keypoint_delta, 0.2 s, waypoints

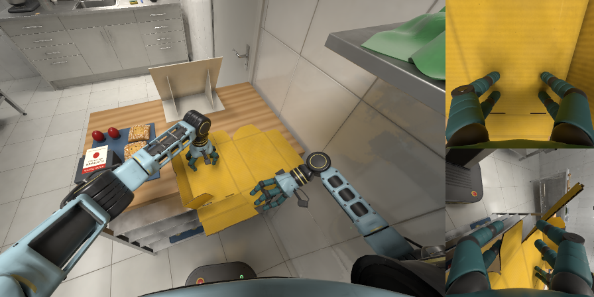R 129 573 223, -79 54 -31, -55 -83 -3, 51, tips 18 -33 131, 19 33 131, -19 34 131, -19 -34 131. L -81 594 393, 0 100 0, -93 0 -37, 63, tips 19 40 131, 19 -39 131, -19 -42 131, -19 41 131. Base. Head -6 52. Camera 1511, 0 79 62, 100 0 0

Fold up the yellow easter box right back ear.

R499489515495490481490486511t500499500i500501500m500501500r500500500 L501507499493500498506501503t500500501i500493501m500503500r500500500 B500500500
